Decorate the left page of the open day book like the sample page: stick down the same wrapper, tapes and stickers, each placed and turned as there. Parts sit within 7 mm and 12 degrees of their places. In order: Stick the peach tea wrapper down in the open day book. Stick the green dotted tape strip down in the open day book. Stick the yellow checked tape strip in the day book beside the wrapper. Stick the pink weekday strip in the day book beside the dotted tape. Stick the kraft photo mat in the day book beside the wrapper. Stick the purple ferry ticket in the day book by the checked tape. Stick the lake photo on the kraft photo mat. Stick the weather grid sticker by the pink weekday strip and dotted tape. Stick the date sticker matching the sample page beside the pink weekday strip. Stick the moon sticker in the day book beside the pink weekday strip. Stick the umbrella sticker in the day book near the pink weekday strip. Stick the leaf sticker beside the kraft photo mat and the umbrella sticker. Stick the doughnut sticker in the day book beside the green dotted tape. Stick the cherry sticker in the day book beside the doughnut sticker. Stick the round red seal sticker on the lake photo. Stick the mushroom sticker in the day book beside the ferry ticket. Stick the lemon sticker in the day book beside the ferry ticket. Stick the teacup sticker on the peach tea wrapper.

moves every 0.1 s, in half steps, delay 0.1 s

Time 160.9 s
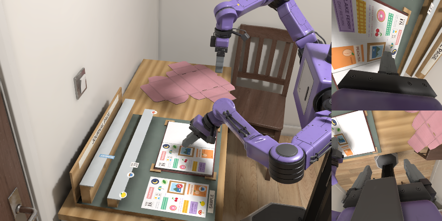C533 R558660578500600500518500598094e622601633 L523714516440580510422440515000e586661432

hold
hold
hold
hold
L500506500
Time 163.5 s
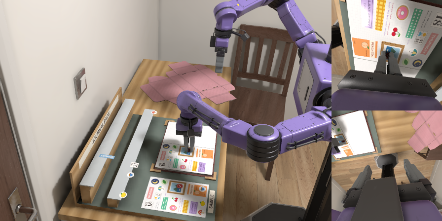C533 R558660578500600500518500598094e622601633 L528721517506600498402506518014e573658450

L520500496
L511504499
L502510501
L499514502
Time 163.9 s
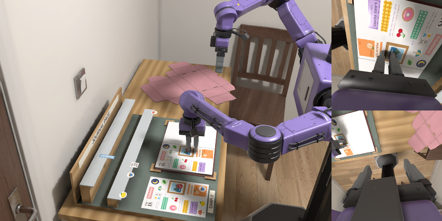C533 R558660578500600500518500598094e622601633 L531720517507600498402507518016e574658449

hold
L500506500
L500496500
L500486500
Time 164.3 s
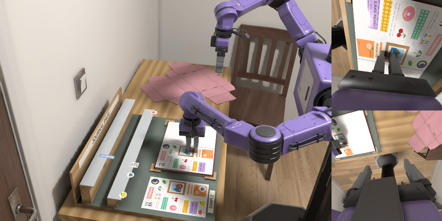C533 R559660578500600500518500598094e622601633 L531721517507600498402507518016e574658449

hold
L500494500
L502504501
L500510500
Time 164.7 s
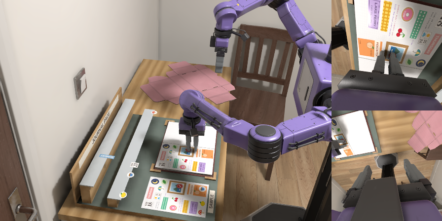C533 R558660578500600500518500598094e622601633 L531720517507600498402507518016e574658449

L500512500
L500512500
hold
L500504500
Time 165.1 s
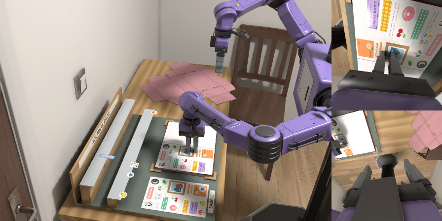C533 R558660578500600500518500598094e622601633 L531721517507600498402507518016e574658449

L500494500
L500484500
L500484500
L502488501
